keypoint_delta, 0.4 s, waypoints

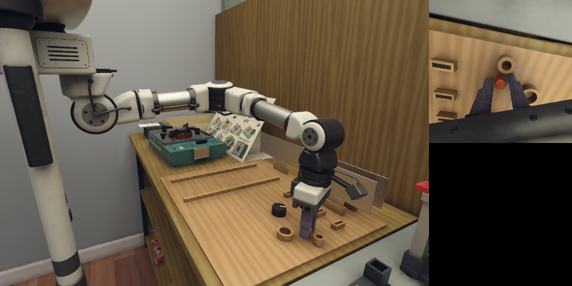R 216 343 454, -1 100 -1, -65 -1 -76, 27. Base. Camera 1217, 0 29 96, 100 -1 0

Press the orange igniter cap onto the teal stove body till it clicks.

R500492500483500480517500520 B500500500
